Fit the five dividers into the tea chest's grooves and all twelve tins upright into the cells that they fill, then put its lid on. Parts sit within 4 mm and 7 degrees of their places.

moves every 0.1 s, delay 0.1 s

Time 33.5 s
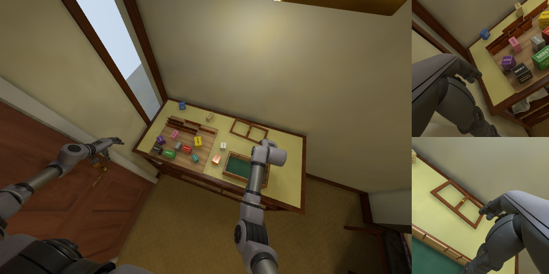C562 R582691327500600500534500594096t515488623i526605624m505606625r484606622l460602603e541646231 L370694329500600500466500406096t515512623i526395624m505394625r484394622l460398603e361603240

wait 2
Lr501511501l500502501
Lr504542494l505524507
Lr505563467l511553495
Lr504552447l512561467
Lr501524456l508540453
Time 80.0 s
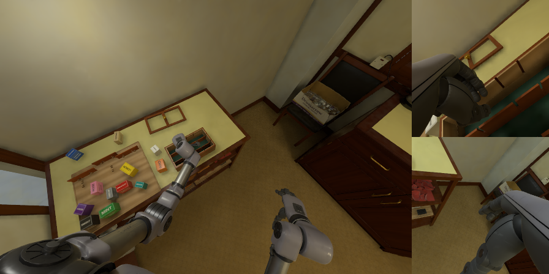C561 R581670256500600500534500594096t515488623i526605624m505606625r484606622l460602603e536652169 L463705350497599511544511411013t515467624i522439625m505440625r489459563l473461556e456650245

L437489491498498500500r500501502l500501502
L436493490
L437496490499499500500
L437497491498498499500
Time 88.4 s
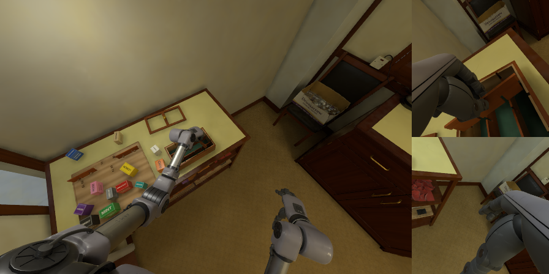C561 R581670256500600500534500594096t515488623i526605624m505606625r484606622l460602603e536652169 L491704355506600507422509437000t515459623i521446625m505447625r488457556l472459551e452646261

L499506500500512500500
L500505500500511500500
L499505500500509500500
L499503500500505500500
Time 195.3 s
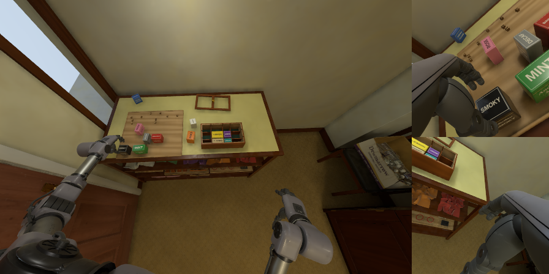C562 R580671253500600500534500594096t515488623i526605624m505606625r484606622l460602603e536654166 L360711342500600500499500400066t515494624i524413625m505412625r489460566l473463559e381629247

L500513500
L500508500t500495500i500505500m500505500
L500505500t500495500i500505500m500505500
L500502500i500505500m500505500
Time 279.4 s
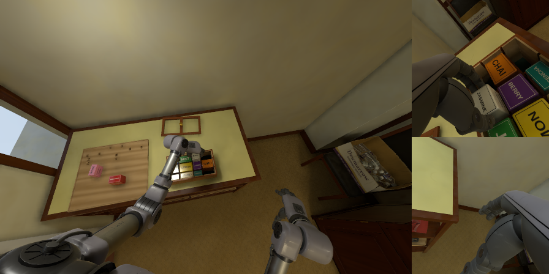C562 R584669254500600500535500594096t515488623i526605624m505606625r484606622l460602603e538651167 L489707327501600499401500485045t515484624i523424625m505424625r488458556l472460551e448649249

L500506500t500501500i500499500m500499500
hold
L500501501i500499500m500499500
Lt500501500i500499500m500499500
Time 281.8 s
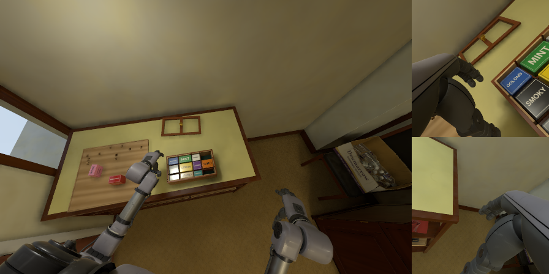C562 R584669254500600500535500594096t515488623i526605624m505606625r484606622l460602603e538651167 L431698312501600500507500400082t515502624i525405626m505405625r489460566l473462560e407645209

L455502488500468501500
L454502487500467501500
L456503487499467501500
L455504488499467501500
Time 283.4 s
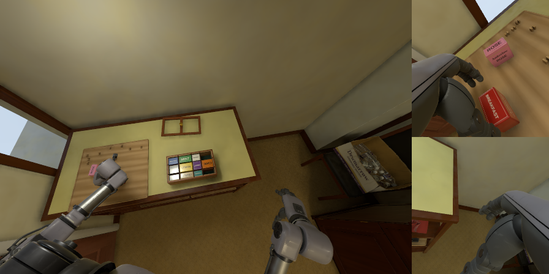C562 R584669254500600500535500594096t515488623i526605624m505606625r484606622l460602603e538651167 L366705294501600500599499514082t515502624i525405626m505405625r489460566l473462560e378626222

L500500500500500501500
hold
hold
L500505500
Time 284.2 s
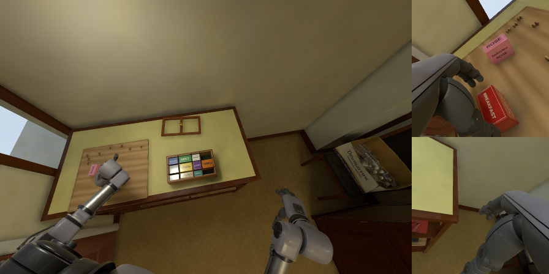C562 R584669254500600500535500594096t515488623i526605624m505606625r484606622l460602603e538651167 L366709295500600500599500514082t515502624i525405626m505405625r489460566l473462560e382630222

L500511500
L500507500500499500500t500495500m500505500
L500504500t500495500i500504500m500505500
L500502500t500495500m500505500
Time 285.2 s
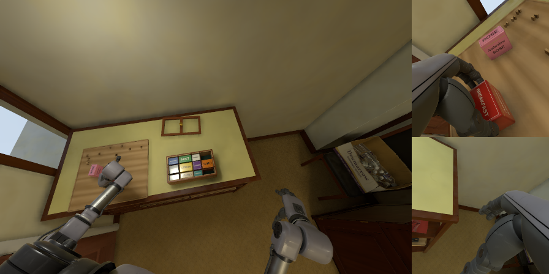C562 R584669254500600500535500594096t515488623i526605624m505606625r484606622l460602603e538651167 L366714294500600500599500515069t515496624i524412626m505411626r489460566l473462560e386634222

L500489500t501480499i499508500m500510499
L500478500t501482499r500500497
L501465501500502500500i499509500m500511499r500500497l500500498
L507456503500506500500l500500498
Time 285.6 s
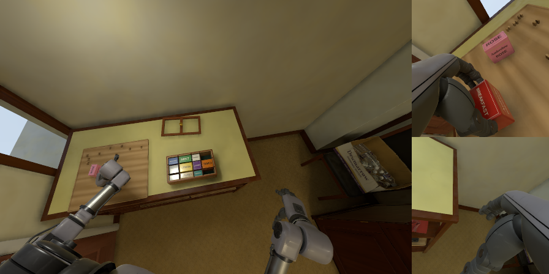C562 R584669254500600500535500594096t515488623i526605624m505606625r484606622l460602603e538651167 L367705294500600500599500514065t515493624i524413626m505413625r489460562l473462556e379627222

L522456507500515500500r500500497l500500498
L538465510499524499500r500499497l500500498
L547479512499529499500
L550490513500532500500m500510499r500499497l500499498
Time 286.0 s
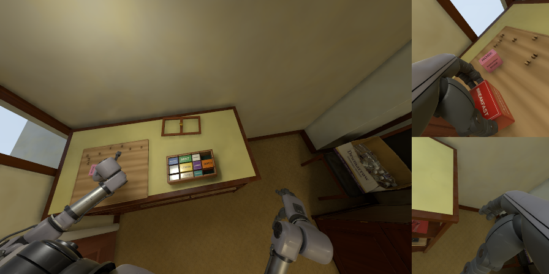C562 R584669254500600500535500594096t515488623i526605624m505606625r484606622l460602603e538651167 L378691298500600500599500488065t515493625i524413626m505413625r488459559l473462554e372619222

L551495514500532500500
L551496514500533500500
L550497514501533499500r500499499l500499498
L550497513501533499500
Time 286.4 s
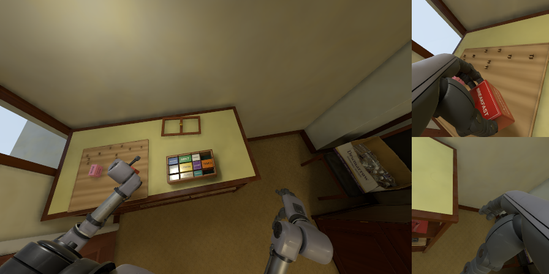C562 R584669254500600500535500594096t515488623i526605624m505606625r484606622l460602603e538651167 L402688304500600499579500438065t515493625i524413626m505413625r488458556l473461552e391636212

L551497514500533500500
L551498514500533500500
L552499514501533499500
L551499514501533499500
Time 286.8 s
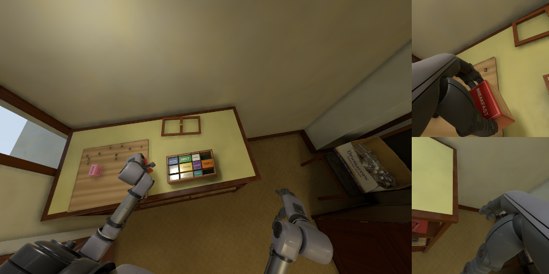C562 R584669254500600500535500594096t515488623i526605624m505606625r484606622l460602603e538651167 L424687309499600500540500408065t515493625i524413626m505413625r488458556l472461551e408645209

L551499514500533499500
L551500514500533499500
L551501514500533499500
L550501514500533499500
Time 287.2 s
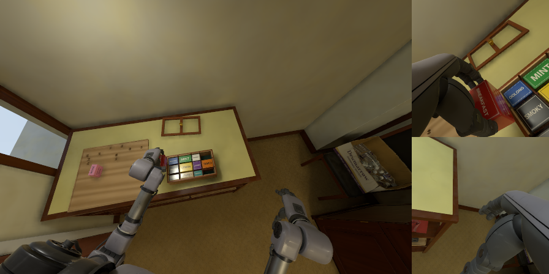C562 R584669254500600500535500594096t515488623i526605624m505606625r484606622l460602603e538651167 L444687314499600500498500400065t515493625i524413626m505413625r488458556l472461551e420650211

L550502514500533499500
L551503514500533499500
L551503513499533498500
L551503514499533499500
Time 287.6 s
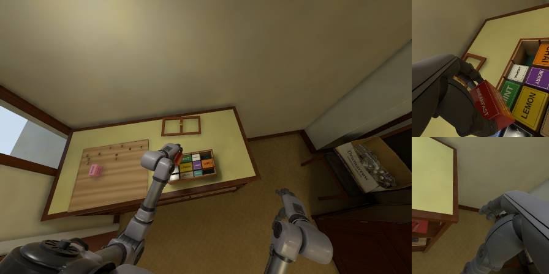C562 R584669254500600500535500594096t515488623i526605624m505606625r484606622l460602603e538651167 L465688320499600501451500413065t515493625i524413626m505413625r488458556l472461551e435653220

L551503514500533499500
L552503513500533499500
L550503513499532499500
L547504513499530499500
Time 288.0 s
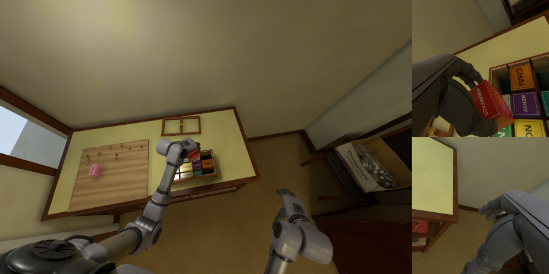C562 R584669254500600500535500594096t515488623i526605624m505606625r484606622l460602603e538651167 L490690326499600500413500451065t515493625i524413626m505413625r488458556l472461551e452651238

L541505512500527499500
L532505509500521499500
L521507505500514500500
L513508503500508500500
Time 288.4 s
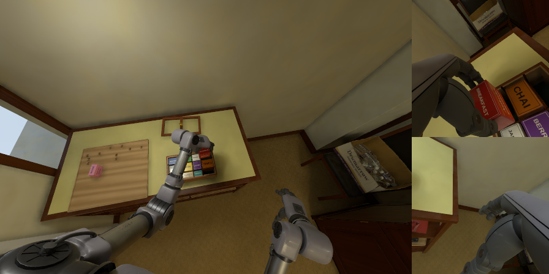C562 R584669254500600500535500594096t515488623i526605624m505606625r484606622l460602603e538651167 L504692330500600500402500482065t515493625i524413626m505413625r488458556l472461551e461647250

L505506501500504500500
hold
hold
hold
L500502500500499499500
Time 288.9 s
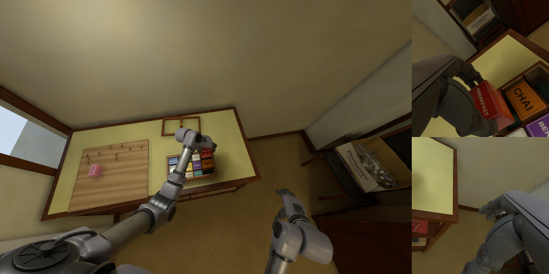C562 R584669254500600500535500594096t515488623i526605624m505606625r484606622l460602603e538651167 L506694330500600500401500485065t515493625i524413626m505413625r488458556l472461551e462646252

L499505500
L499508500
L500510500
L500511500
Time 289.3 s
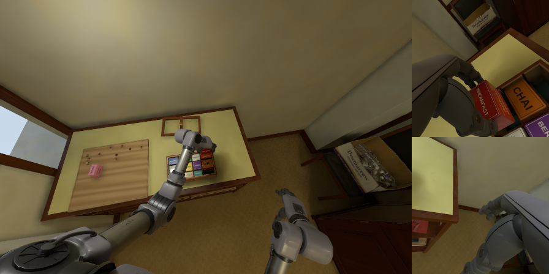C562 R584669254500600500535500594096t515488623i526605624m505606625r484606622l460602603e538651167 L505697330501600500401501484065t515493625i524413626m505413625r488458556l472461551e461646252

L500511500
L500510500
L500509500
L499507500
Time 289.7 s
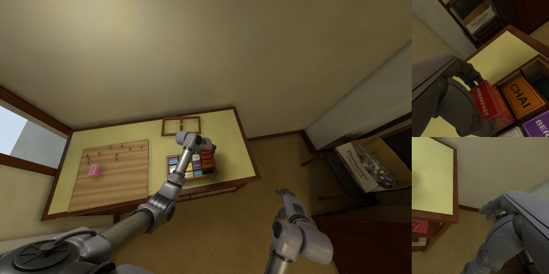C562 R584669254500600500535500594096t515488623i526605624m505606625r484606622l460602603e538651167 L506701330501600500401501484065t515493625i524413626m505413625r488458556l472461551e461646252

L500506500
L500503500
hold
hold
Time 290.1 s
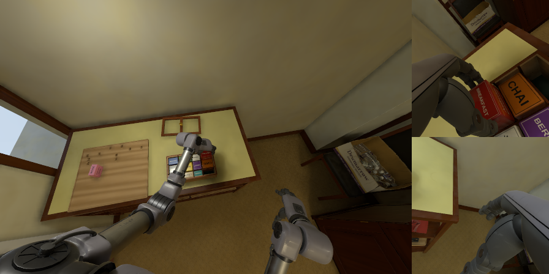C562 R584669254500600500535500594096t515488623i526605624m505606625r484606622l460602603e538651167 L506703330501600500401501484065t515493625i524413626m505413625r488458556l472461551e461646252

hold
L500506500
L500512500t502487499i500506500m500508499r500499500l500499500
L500511500t501496500i500502500m500503500r500499500
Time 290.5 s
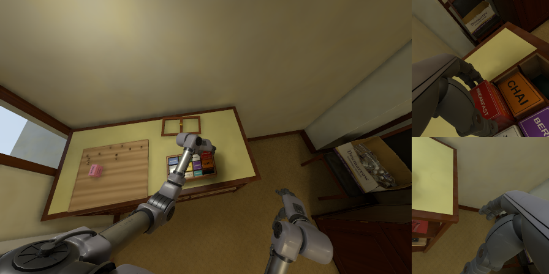C562 R584669254500600500535500594096t515488623i526605624m505606625r484606622l460602603e538651167 L505706330501600500401501484065t515493624i524413626m505413625r488458556l472460551e461646252

L500507500t500501500i500499500m500499500r500501500l500501500
Lr500501500l500501500
L500501500t499500500i500499500m500499500
Lt499500500i500499500m500499500
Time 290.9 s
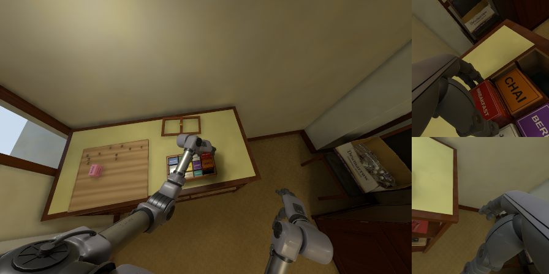C562 R584669254500600500535500594096t515488623i526605624m505606625r484606622l460602603e538651167 L505708330501600500401501484069t515495624i524412626m505412625r488458556l472461551e461646253

Lt500502500i500497500m500497500
Lt500503500m500496500
Lt500502500i500499500
L499499500t500498500i500501500m500502500r500502510l501502509
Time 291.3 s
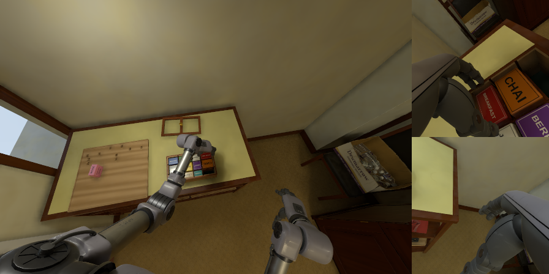C562 R584669254500600500535500594096t515488623i526605624m505606625r484606622l460602603e538651167 L505708330501600500401501484073t515497624i525409626m505409625r488458556l472461551e461646253

L494492499500497500500t500494500i500505500m500507500
L486485498500493500500t500490500i499508500m500510500l500501507
L471486496500486500500t500489500i499510500m500511500
L456489494500479500500t500496500i499509500m500505500
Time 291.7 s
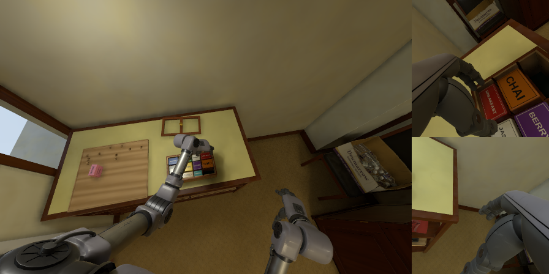C562 R584669254500600500535500594096t515488623i526605624m505606625r484606622l460602603e538651167 L501704329501600500403501477060t515490624i524415626m505416625r489460566l473463559e459648250

L443493492499473501500t500497500i500504500m500505500
L438496492499470500500t500501500i500500499m500501500
L436497492500469500500t500495499i500502499m500504499r500500499
L434497491500468500500t500499500i500502500m500501500r500500501
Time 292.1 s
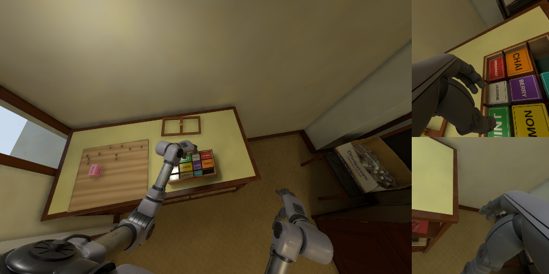C562 R584669254500600500535500594096t515488623i526605624m505606625r484606622l460602603e538651167 L473700326500600500424500435049t515486624i523421625m505422625r489460566l473463559e436653234

L436497491500469500500i500500501r500500501
L435498492500469501500t500493500i500503500m500503500r500500499l500500499
L436498492500469501500t500499500i500501500m500499500r500500499l500500501
L437498492500469500500i500501500m500499500r500500499l500500501
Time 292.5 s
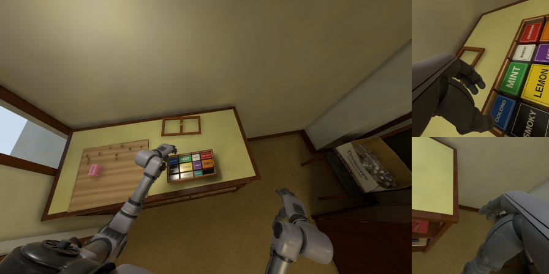C562 R584669254500600500535500594096t515488623i526605624m505606625r484606622l460602603e538651167 L445699323500600500461500408042t515481624i523424625m505424625r489460565l473463559e414649223

L436499491500469501500i500499500r500500501l500500501
L434499491500468501500
L435500492501468501500
L436501492500469501500
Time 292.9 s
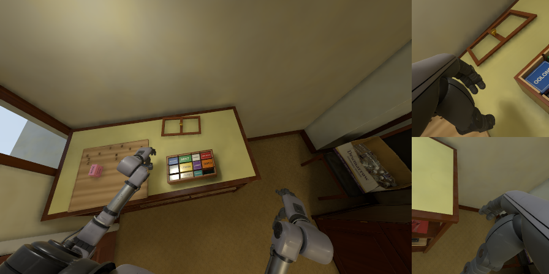C562 R583669254500600500535500594096t515488623i526605624m505606625r484606622l460602603e538651167 L417698320501600500507500400046t515484624i523423625m505422625r489460566l473463560e393639218

L435502491500468501500
L434502492500468501500
L434503491500468501500
L434503492500468501500
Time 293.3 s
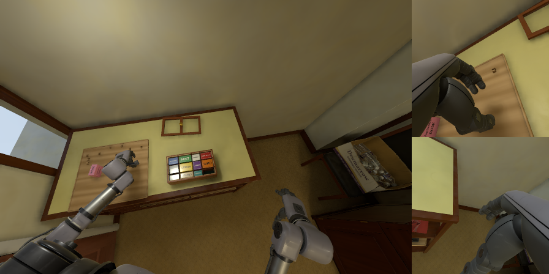C562 R584669254500600500535500594096t515488623i526605624m505606625r484606622l460602603e538651167 L393699317501600500546500411046t515484624i523423625m505422625r489460566l473463560e381629219

L435503491500468501500
L434503491500468501500
L435503492499469500500
L435504491499468500500
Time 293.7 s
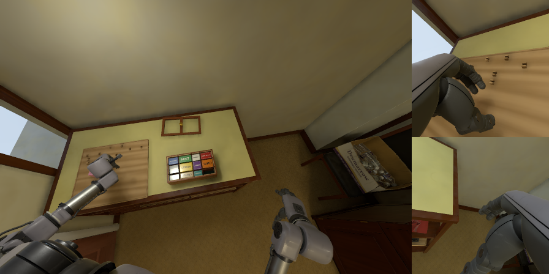C562 R584669254500600500535500594096t515488623i526605624m505606625r484606622l460602603e538651167 L361701313501600500585499447046t515484624i523423625m505422625r489460566l473463560e370616226

L437504491500469501500
L440504491499471501500
L448504493499475501500
L459505495500479501500
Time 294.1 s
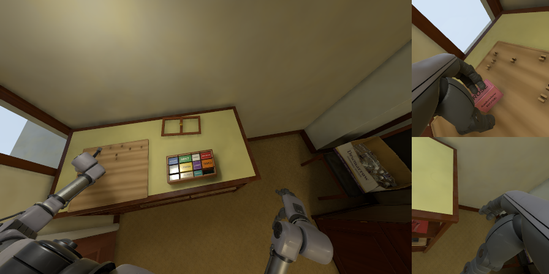C562 R583669254500600500535500594096t515488623i526605624m505606625r484606622l460602603e538651167 L339702311501600500598499482046t515484624i523423625m505422625r489460566l473463560e369614232

L473509495500485501500
L485510496499492500500
L494507498
hold
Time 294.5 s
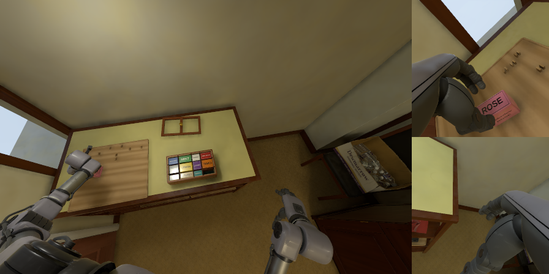C562 R584669254500600500535500594096t515488623i526605624m505606625r484606622l460602603e538651167 L328705309501600500600499501046t515484624i523423625m505422625r489460566l473463560e373619238

hold
hold
L500504500500499501500
L500509500
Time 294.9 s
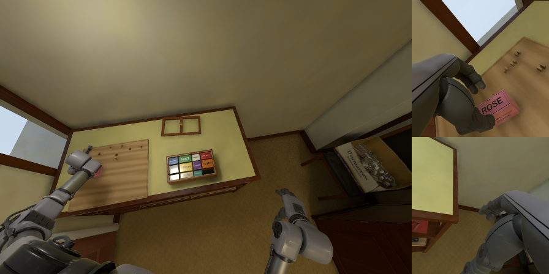C562 R583669254500600500535500594096t515488623i526605624m505606625r484606622l460602603e538651167 L328705309500600500600500501046t515484624i523423625m505422625r489460566l473463560e374620238

L500514500
L500516500t500498500i500502500m500502500
L500514500t500495500i500505500m500505500
L500511500t500495500
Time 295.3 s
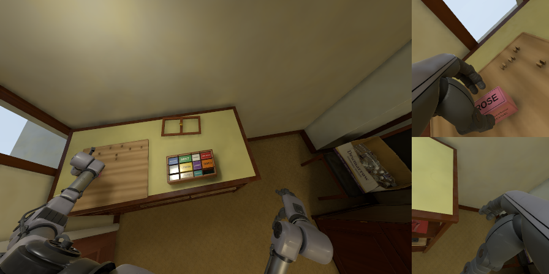C562 R584669254500600500535500594096t515488623i526605624m505606625r484606622l460602603e538651167 L328711309500600499600500501045t515483624i523424625m505423625r489460566l473463560e379625240

L500508499t500495500i500505500m500505500
L500504500t500496500i500505500m500505500
L500502500t500496500i500505500m500505500
Lt500496500i500505500m500505500
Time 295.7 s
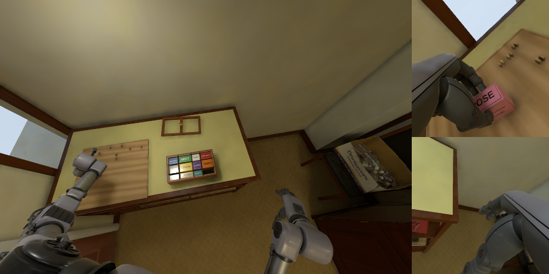C562 R584669254500600500535500594096t515488623i526605624m505606625r484606622l460602603e538651167 L328714309500600500600500501033t515478624i523430625m505430625r489460566l473463560e382628242

Lt500498500i500501500m500501500
Lt501491498i500503499m500503499r500500498l500500498
Lt501485496i500506498m500506497r500500497l500500497
Lt502483496i499508498m500508497
L500498500t501483496i499510498m500509497r500500497l500500497
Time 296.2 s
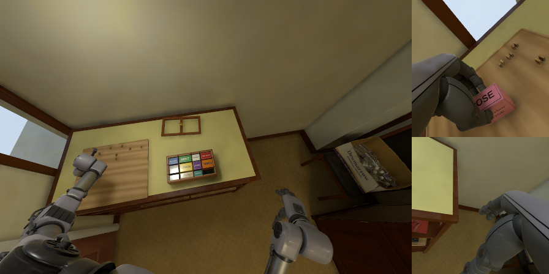C562 R584669254500600500535500594096t515488623i526605624m505606625r484606622l460602603e538651167 L328714309500600500600500501029t515475624i522431625m505431625r489460564l473463558e382628242

L500490500r500500497
L499481500l500500498
L498468501t502483496r500500497l500500498
L499460501
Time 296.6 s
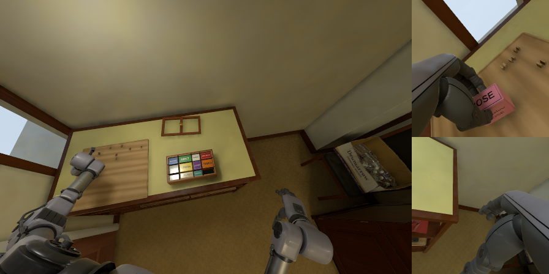C562 R584669254500600500535500594096t515488623i526605624m505606625r484606622l460602603e538651167 L328706309499600500600501502029t514476624i522432625m505432625r489460560l473463555e375621238

L499460500500500499500r500499497l500499498
L500465500
L500474500
L501483501r500499498l500499498
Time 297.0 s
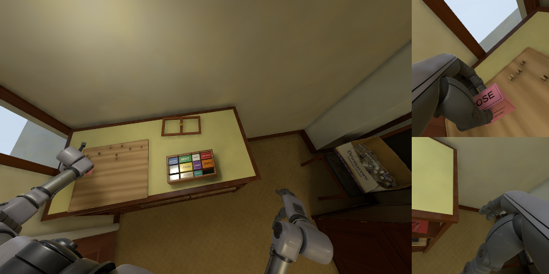C562 R583669254500600500535500594096t515488623i526605624m505606625r484606622l460602603e538651167 L327692309499600500600501501029t515476624i522432625m505432625r488459558l473462553e362600239

L501492501
hold
hold
Lr500499500l500499499
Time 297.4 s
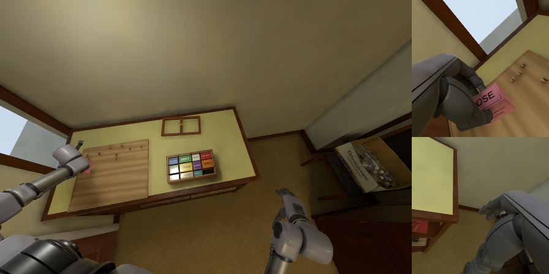C562 R584669254500600500535500594096t515488623i526605624m505606625r484606622l460602603e538651167 L328690309500600500600500501029t515476624i522432625m505432625r488458556l472461551e361596240

hold
B501500493
B502499482
B503498469
L501500500 B504497457
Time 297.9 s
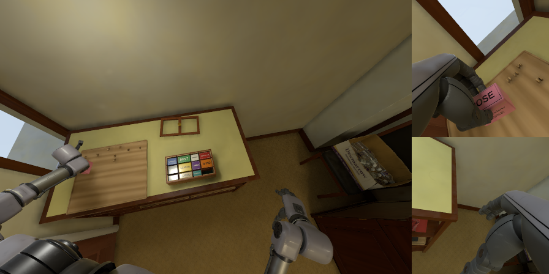C561 R579669255500600500535500594096t515488623i526605624m505606625r484606622l460602603e534651168 L323690308500600500600500502029t515476624i522432625m505432625r488457556l472460550e357596240

B505497446
B505496437
B506495430
B506495427
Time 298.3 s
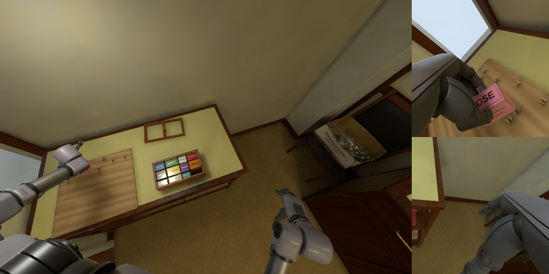C561 R580666249500600500539500592096t515488623i526605624m505606625r484606622l460602603e531649163 L327687315500600500600500498029t515476624i522432625m505432625r488457556l472460550e359593248

B507495424
B507495425
B506495428
B506496432
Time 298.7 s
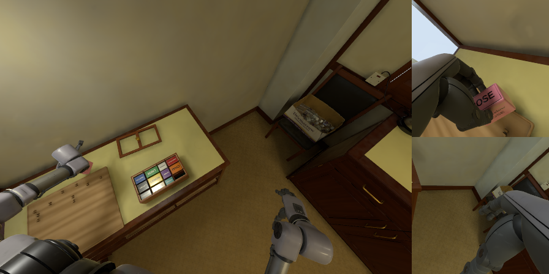C562 R582668257500600500536500593096t515488623i526605624m505606625r484606622l460602603e536651171 L327689315500600500600500501029t515476624i522432625m505432625r488457556l472460550e359595246

B505496438
B505497446
B504497458
B503498469
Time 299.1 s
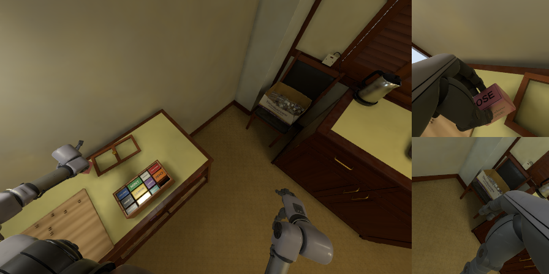C562 R582670255500600500538500593096t515488623i526605624m505606625r484606622l460602603e534652168 L328691316500600500600500499029t515476624i522432625m505432625r488457556l472460550e360597249

B501499482
hold
hold
hold
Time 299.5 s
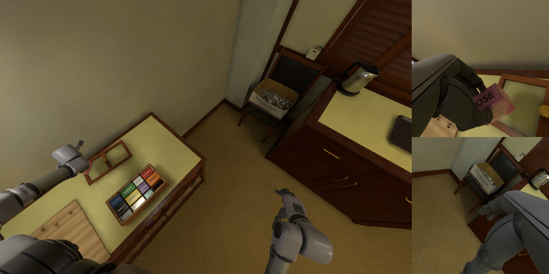C562 R580673253500600500534500594096t515488623i526605624m505606625r484606622l460602603e535655165 L323694304500600500600500503029t515476624i522432625m505432625r488457556l472460550e357600235

hold
hold
L510499503500504500500
L522498507500509500500
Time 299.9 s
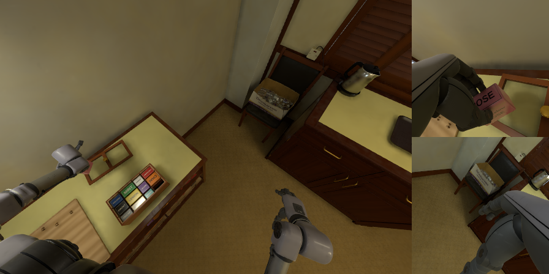C562 R580673253500600500534500594096t515488623i526605624m505606625r484606622l460602603e536655165 L323694304500600500600500503029t515476624i522432625m505432625r488457556l472460550e357600236

L535497512500514500500
L545497514500519500500
L554497515500525500500
L558497514500529500500
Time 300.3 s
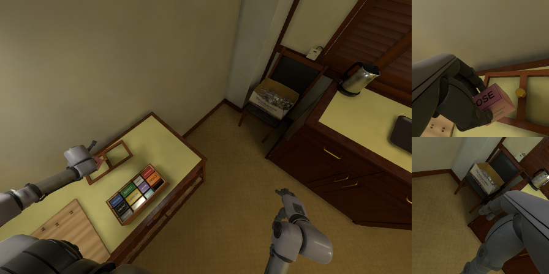C562 R580673253500600500534500594096t515488623i526605624m505606625r484606622l460602603e535655165 L340693309499600500598500478029t515476624i522432625m505432625r488457556l472460550e357599235

L558497512500532499500
L556498509500533499500
L550499506500533499500
L546500503501533499500
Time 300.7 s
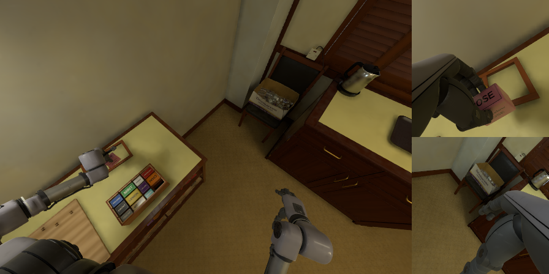C562 R580673253500600500534500594096t515488623i526605624m505606625r484606622l460602603e535655165 L367691314499600499573500431029t515476624i522432625m505432625r488457556l472460550e358604229

L541500500501533499500
L539500498500534499500
L535500496500534499500
L533500495500534499500
